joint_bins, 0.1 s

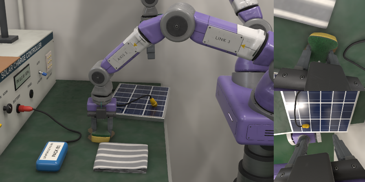R joints 14 19 7 108 -27 58 5, 409 -279 225, -7 0 -100, 6 -100 0, 70. L joints -17 72 -15 67 1 43 105, 570 25 22, 2 -11 -99, 100 7 1, 43. Torso joints 235. Camera 422 1091 592, 3 -93 -36, -100 -4 2

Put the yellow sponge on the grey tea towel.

128 128 128 128 128 128 128 190 123 132 128 124 129 130 133 110 128
